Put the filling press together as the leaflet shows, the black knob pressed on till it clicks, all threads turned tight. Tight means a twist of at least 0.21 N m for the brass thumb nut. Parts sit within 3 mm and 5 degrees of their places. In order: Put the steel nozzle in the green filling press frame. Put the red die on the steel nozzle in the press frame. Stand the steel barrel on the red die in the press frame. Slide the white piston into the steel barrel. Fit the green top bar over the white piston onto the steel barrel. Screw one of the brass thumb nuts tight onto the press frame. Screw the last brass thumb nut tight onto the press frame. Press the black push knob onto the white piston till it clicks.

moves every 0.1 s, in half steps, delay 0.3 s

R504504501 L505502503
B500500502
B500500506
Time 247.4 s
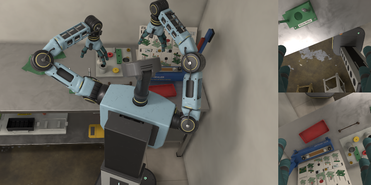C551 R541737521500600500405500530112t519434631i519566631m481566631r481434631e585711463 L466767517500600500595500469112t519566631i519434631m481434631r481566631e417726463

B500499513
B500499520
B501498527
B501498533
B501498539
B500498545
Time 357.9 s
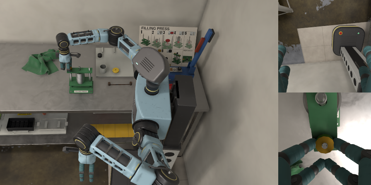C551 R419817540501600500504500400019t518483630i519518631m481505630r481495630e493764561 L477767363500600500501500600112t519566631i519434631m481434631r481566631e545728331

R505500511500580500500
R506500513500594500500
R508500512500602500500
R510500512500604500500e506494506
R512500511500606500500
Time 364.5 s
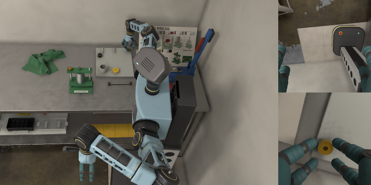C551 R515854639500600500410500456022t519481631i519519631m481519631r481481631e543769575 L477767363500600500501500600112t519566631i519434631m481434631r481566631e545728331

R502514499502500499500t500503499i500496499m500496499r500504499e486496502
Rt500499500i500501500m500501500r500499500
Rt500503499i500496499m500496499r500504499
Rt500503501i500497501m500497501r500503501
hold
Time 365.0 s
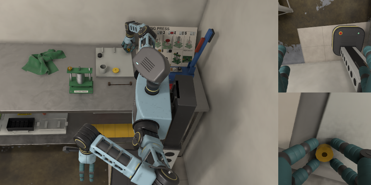C551 R515859639500600500410500456016t519484630i519516630m481516630r481484630e538769575 L477767363500600500501500600112t519566631i519434631m481434631r481566631e545728331

Rt500503501i500497501m500497501r500503501
Rt500505500i500495500m500496500r500504500
Rt500506500i500495500m500495500r500505500
Rt500506500i500494500m500495500r500505500
Rt500505500i500494500m500496500r500505500
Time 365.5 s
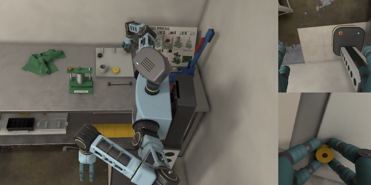C551 R515859639500600500410500456010t519487631i519513631m481512631r481488631e538769575 L477767363500600500501500600112t519566631i519434631m481434631r481566631e545728331

Rt500500499i500499500r500505500
Rt500503498i500493497m500496498r500504498
Rt500508496i500487494m500489495r500510495
Rt500510496i500484493m500486493r500513493
Rm500487494
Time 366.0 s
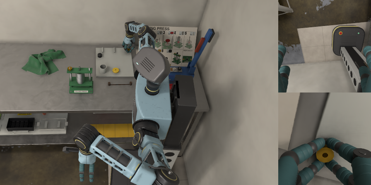C551 R514858639500600500410500456001t519493631i519510632m481508631r481493632e538769575 L477767363500600500501500600112t519566631i519434631m481434631r481566631e545728331

hold
hold
Ri500490495
hold
hold
R499500498
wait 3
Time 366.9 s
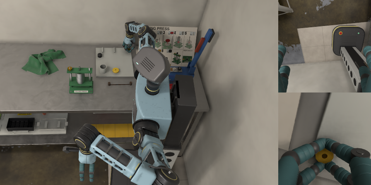C551 R515859639500600500410500456000t519497629i519504630m481503629r481496630e539769575 L477767363500600500501500600112t519566631i519434631m481434631r481566631e545728331

R499494498
R499482496500498500500
R493462485498490501500
R485440473500478500500
R470418451500458500500
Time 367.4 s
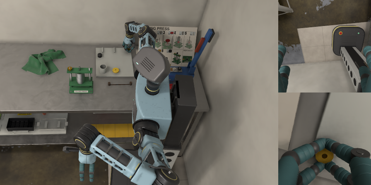C551 R514858639500600500410500456000t519497629i519504630m481503629r481496630e540769575 L477767363500600500501500600112t519566631i519434631m481434631r481566631e545728331

R456402432503440501500
R444392413501420502500
R435392397500408500500
R430394388500402500500
R426396383500400500500
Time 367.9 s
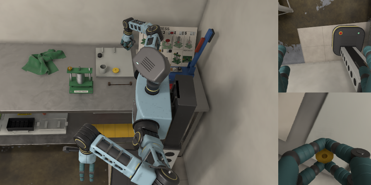C551 R509844630500600500424500435000t519498629i519504630m481503629r481496630e555764573 L477767363500600500501500600112t519566631i519434631m481434631r481566631e545728331

R426396383498398501500
R425398381497398499500
R427406380497396499500
R427420380497398499500
R427442380496396499500
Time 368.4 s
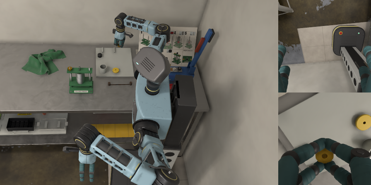C551 R494821608500600502484502401000t519498629i519504630m481503629r481496630e561759571 L477767363500600500501500600112t519566631i519434631m481434631r481566631e545728331

R427462380496398499500
R425482381496398499500
R425494381497398499500
R427500380497398499500
R427502380498398501500
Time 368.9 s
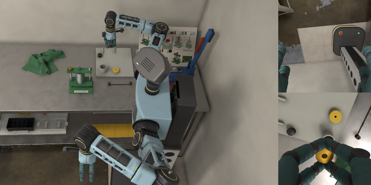C551 R479807583500600501554501416000t519498629i519504630m481503629r481496630e553759573 L477767363500600500501500600112t519566631i519434631m481434631r481566631e545728331

R428502382498398501500
R431502385498400501500
R438510396498410501500
R448516412498424501500
R461522435498444501500
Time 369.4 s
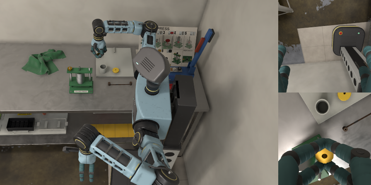C551 R462806556500600501598500482000t519498629i519504630m481503629r481496630e535761576 L477767363500600500501500600112t519566631i519434631m481434631r481566631e545728331

R474522456498462501500
R489516476
R497508490499492503500
R501504497
hold
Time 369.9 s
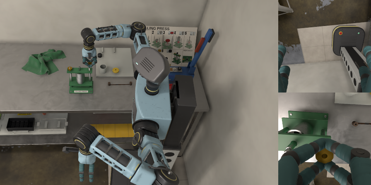C551 R454809543501600500598499521000t519498629i519504630m481503629r481496630e522764574 L477767363500600500501500600112t519566631i519434631m481434631r481566631e545728331

hold
hold
R502504499
R504508499
R504516499
R504524499
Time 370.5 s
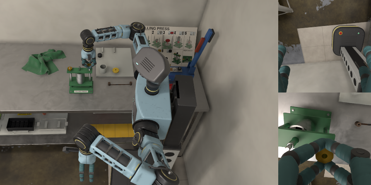C551 R453810543500600500597500523000t519498629i519504630m481503629r481496630e523764574 L477767363500600500501500600112t519566631i519434631m481434631r481566631e545728331

R504528499
R502530499
R502524499500500500500
R502518499
hold
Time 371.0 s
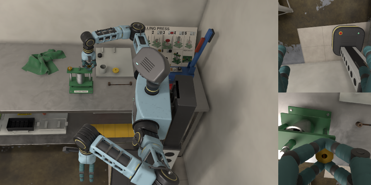C551 R453815542500600500597500523000t519498629i519504630m481503629r481497629e523765574 L477767363500600500501500600112t519566631i519434631m481434631r481566631e545728331

hold
hold
R500502500500548500500
R500502500500596500500
R500502500500634500500
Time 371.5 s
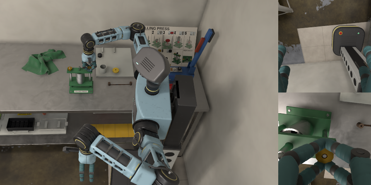C551 R454817543500600500597500522000t520498629i519504630m481503629r481497629e523765574 L477767363500600500501500600112t519566631i519434631m481434631r481566631e545728331

R500502500500646500500
R502502499500650500500
R502502499500652500500
R502502499500652500500
R502502499500652500500e498494501
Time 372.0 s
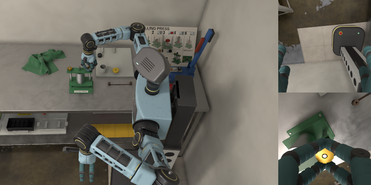C551 R453817543500600500581500442000t520498629i519504630m481503629r481497629e523765574 L477767363500600500501500600112t519566631i519434631m481434631r481566631e545728331

R502502499500652500500
R502502499500652500500
R502502499500652500500
R502502499500652500500
R502502499500650500500
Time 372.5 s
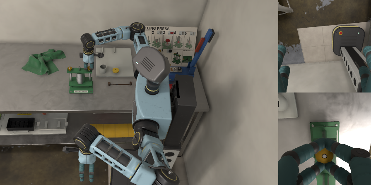C551 R453817543500600500485500401000t520497629i519504630m481503629r481497629e523764574 L477767363500600500501500600112t519566631i519434631m481434631r481566631e545728330

R502502499500650500500
R502502499500652500500
R501502497501652502500
R501502497501652502500
R501502497501652502500
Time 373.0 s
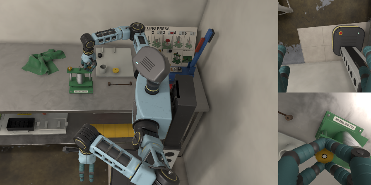C551 R453817543500600500405500468000t520497629i519504630m481503629r481497629e523765574 L477767363500600500501500600112t519566631i519434631m481434631r481566631e545728330

R501502497500652500500
R501502497500652500500
R501502497500652500500
R501502497501650502500
R499502498501650502500
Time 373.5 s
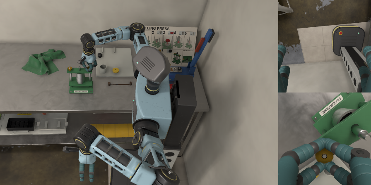C551 R454817543500600500429500570000t520497629i519504630m481503629r481497629e523765574 L477767363500600500501500600112t519566631i519434631m481434631r481566631e545728330

R499502498500652500500e500492500 Le501498502
R499502498500652500500
R500502500500644500500r500508496
R500502500500602500500t499501499i500496497m500496497r500503498
R500502500500556500500t499493501i500505500m500505500r500494501
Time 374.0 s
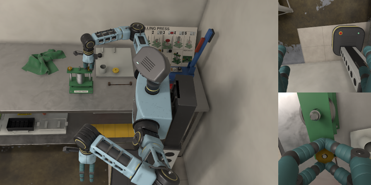C551 R454817543500600500529500596000t520498629i519504630m481504629r481498629e523764574 L477767363500600500501500600112t519566631i519434631m481434631r481566631e545728330

Rt499488502i500511502m500511502r500488502
Rt499487502i500512502m500512502r500486502
Ri500511502m500511502r500487502
Rt500497500i500506501m500506501r500494501
Ri500501500m500501500r500499500
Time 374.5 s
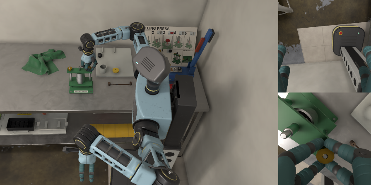C551 R453817543501600500568500573012t519485631i519513631m481513631r481487631e523764574 L477767363500600500501500600112t519566631i519434631m481434631r481566631e545728331

R504500499500492500500
R502496499500452500500
R502494499500404500500
R502494499501368502500
R502496499501354502500
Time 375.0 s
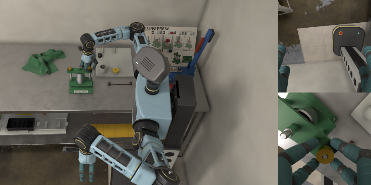C551 R453817543501600500563500578016t519484631i519516631m481516631r481484631e523764574 L477767363500600500501500600112t519566631i519434631m481434631r481566631e545728331

R502498499500350500500
R502498499500350500500
R502498499500348500500
R502498499500348500500
R502500499500348500500
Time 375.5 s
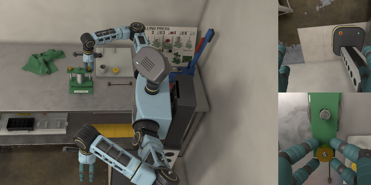C551 R453816543500600500468500595016t519484631i519516631m481516631r481484631e523764574 L477767363500600500501500600112t519566631i519434631m481434631r481566631e545728331

R502500499500350500500
R502502499500350500500
R503502501500348500500
R503502501500348500500
R503502501500348500500
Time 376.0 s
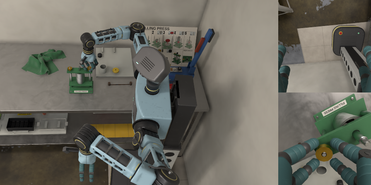C551 R453815542500600500401500515016t519484631i519516631m481516631r481484631e523765574 L477767363500600500501500600112t519566631i519434631m481434631r481566631e545728331

R502500499500348500500
R502502499500348500500
R502502499500350500500
R502502499500350500500
R502500499500350500500
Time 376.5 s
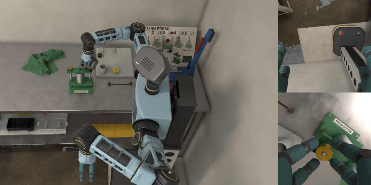C551 R453815543500600500442499419016t519484631i519516631m481516631r481484631e523765574 L477767363500600500501500600112t519566631i519434631m481434631r481566631e545728331

R502502499500348500500
R502502499500348500500e498494501 Le501498502
R502504499501348502500
R502504499501348502500
R504506499500348500500t500505500i500494500m500495500r500505500
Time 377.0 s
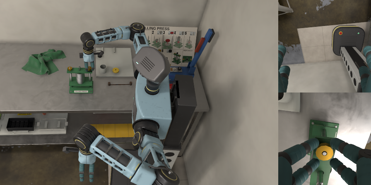C551 R453815543500600499545499411016t519484631i519516631m481516631r481484631e523765574 L477767363500600500501500600112t519566631i519434631m481434631r481566631e545728331

R502504499500348500500
R502504499500358500500t500505500m500495500r500505500
R502504499501398502500t500505500i500494500m500495500r500505500
R502504499501444502500t500505500i500499500m500495500r500505500
Rt500505500m500495500r500505500
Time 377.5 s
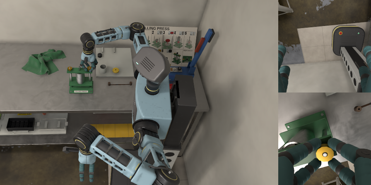C551 R453816543501600500600499499007t519489631i519512632m481512631r481488631e523764574 L477767363500600500501500600112t519566631i519434631m481434631r481566631e545728331

R502500499t500504500m500495500r500505500
R502500499500500500500t500503499i500493498m500495498r500504499
Rt500505497i500488496m500491496r500508496
R502502499500526500500t500507496i500485494m500488494r500511494
R502500499500574500500
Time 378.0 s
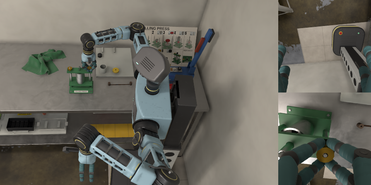C551 R453816543500600500597500523000t519494631i519510631m481507632r481493631e523765574 L477767363500600500501500600112t519566631i519434631m481434631r481566631e545728331

R502500499500616500500t500507497i500487494m500488494r500511495
R502500499500642500500t500506497i500488494m500489494r500510495
R502500499500648500500
R502500499500652500500
R502500499500652500500i500490495
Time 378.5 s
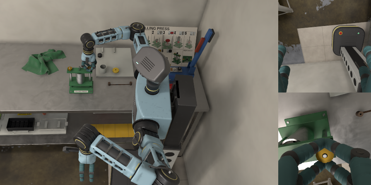C551 R453817543500600500596500471000t519497629i519504630m481504630r481497630e523765574 L477767363500600500501500600112t519566631i519434631m481434631r481566631e545728331

R500500500500652500500
R500500500500652500500
R500500500500652500500m500490495
R502500499500652500500
R502500499500650500500
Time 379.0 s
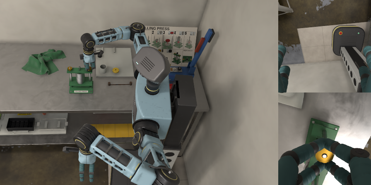C551 R453817543500600500518500402000t520497629i519504630m481504630r481497630e523765574 L477767363500600500501500600112t519566631i519434631m481434631r481566631e545728331

R502500499500650500500
R502500499500652500500
R502500499500652500500
R502500499500652500500
R502500499500652500500
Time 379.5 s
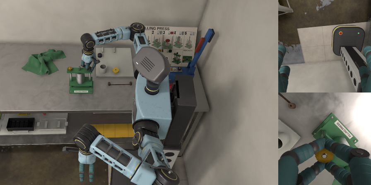C551 R453817543500600500421500439000t520497629i519504630m481504630r481497630e523765574 L477767363500600500501500600112t519566631i519434631m481434631r481566631e545728331

R501500497500652500500
R501500497500652500500
R501500497500650500500e498494501
R501500497500650500500
R501500497502652499500
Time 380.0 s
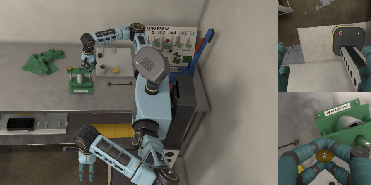C551 R453817543500600500410500543000t520496629i519503630m481504630r481497630e523765574 L477767363500600500501500600112t519566631i519434631m481434631r481566631e545728331

R501500497502652499500
R501500497502652499500
R501500497501652502500
R501500497501652502500t499506498
R499500498501626502500t499504498i500492496m500492496r500507496
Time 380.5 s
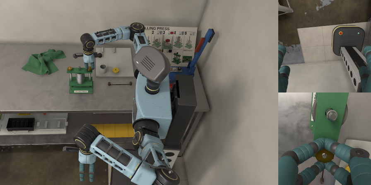C551 R454817543501600500497500600000t520497629i519503630m481504630r481497630e523765574 L477767363500600500501500600112t519566631i519434631m481434631r481566631e545727330

R499500498500578500500t499498500i500500499m500500499r500499499
Rt499490501i500509501m500508501r500491501
Rt499488502i500512501m500511501r500488502
R502500499500502500500t499488502i500512501m500511501r500487502
Rt500495501i500510501m500509501r500491501
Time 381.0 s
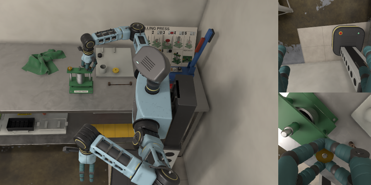C551 R453817543500600500568500573000t519494630i519505630m481506630r481495629e523765574 L477767363500600500501500600112t519566631i519434631m481434631r481566631e545727330

Ri500504500m500504500r500497500
Ri500500501m500501500
R502500499500474500500i500498500m500498500
R502500499500426500500
R502498499500384500500
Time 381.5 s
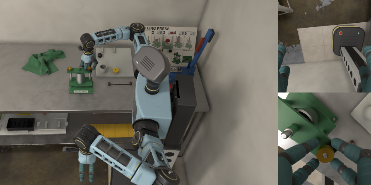C551 R453817543500600500569500573017t519484631i519517631m481517631r481483631e523765574 L477767363500600500501500600112t519566631i519434631m481434631r481566631e545727330

R502498499500360500500
R502496499500352500500
R502498499500348500500
R502498499500348500500
R502500499500348500500
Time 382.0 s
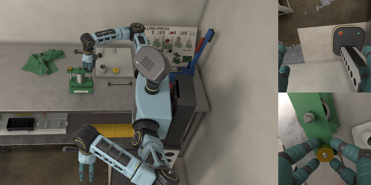C551 R453816543500600500501500600015t519484631i519516631m481515631r481484631e523765574 L477767363500600500501500600112t519566631i519434631m481434631r481566631e545727330

R502500499500348500500
R503500501500348500500
R503500501500350500500
R503502501500350500500
R502502499500350500500
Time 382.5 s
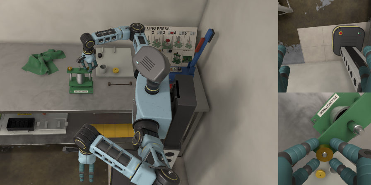C551 R453816542500600501411500546015t519484631i519516631m481515631r481484631e523765574 L477767363500600500501500600112t519566631i519434631m481434631r481566631e545727330

R502502499500348500500e498494501 Le501498502
R502500499500348500500
R502500499500348500500
R502500499499348498500
R502502499500350500500
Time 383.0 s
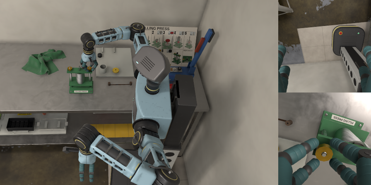C551 R453816543499600500419500442015t519484631i519516631m481515631r481484631e523765574 L477767363500600500501500600112t519566631i519434631m481434631r481566631e545727331

R502502499500350500500
R502502499500350500500
R502502499500348500500
R502502499500348500500
R502504499500348500500
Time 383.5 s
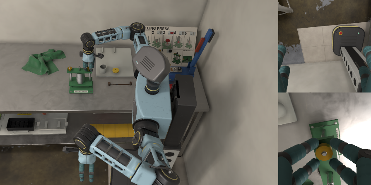C551 R453816543500600499514499401015t519484631i519516631m481515631r481484631e523765574 L477767363500600500501500600112t519566631i519434631m481434631r481566631e545727331

R502506499501348502500
R502506499501348502500t500506500i500495500m500495500r500505500
R503504501501350502500
R502504499500376500500t500506500i500495500m500495500
R502502499500422500500t500506500i500495500m500495500r500505500
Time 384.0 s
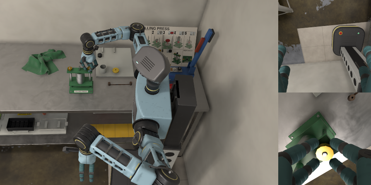C551 R453816542500600500598500478011t519487632i519514631m481514631r481486631e523765574 L477767363500600500501500600112t519566631i519434631m481434631r481566631e545727331

R502502499500464500500t500506500i500501500m500495500r500505500
Ri500501500m500495500
Rm500495499r500505500
Rt500503499i500496499r500502500
Rt500507497i500490497m500492496r500507497
